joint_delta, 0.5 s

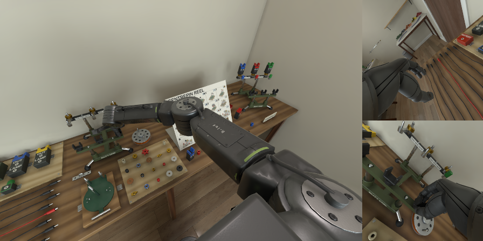R joints 81 7 -98 57 54 -56 63, 675 3 966, 0 0 -100, 100 4 0, 14, tips 13 25 104, 21 50 105, 5 52 105, -8 33 50, -18 33 45. L joints 108 71 -125 61 66 -75 91, 469 685 1043, -1 0 -100, 8 -100 0, 44, tips 12 -11 105, 20 -67 105, 6 -68 105, -8 -34 55, -18 -33 50. Torso joints 800. Base. Head -30 43. Camera 126 -39 1475, 63 -37 -68, -51 -86 0

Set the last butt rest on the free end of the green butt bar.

R496463503463471428611486t502516495i498492497m499494498r500501498l500501499 L500500500500500499500501t500500500i500500500m500500500r500500500l500500500 B500500500 E500500
